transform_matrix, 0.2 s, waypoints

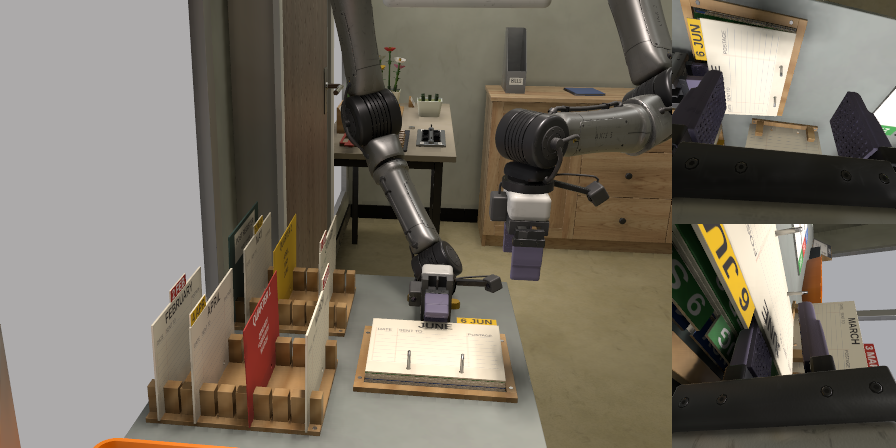R 355 -40 53, 98 -3 -17, 17 -1 98, 26. L 472 69 216, 0 0 -100, 100 -3 0, 94. Camera 1449 -102 593, -94 -9 -32, -10 100 0
right matrix: 0.033 0.173 0.984 0.355 0.999 -0.006 -0.032 -0.040 0.001 0.985 -0.173 0.053; gripper: 0.026
left matrix: 0.026 1.000 -0.003 0.472 1.000 -0.026 -0.001 0.069 -0.001 -0.003 -1.000 0.216; gripper: 0.094

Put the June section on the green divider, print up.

right matrix: 0.033 0.174 0.984 0.311 0.999 -0.007 -0.032 -0.039 0.001 0.985 -0.174 0.055; gripper: 0.027
left matrix: 0.026 1.000 -0.004 0.472 1.000 -0.026 -0.001 0.069 -0.001 -0.004 -1.000 0.216
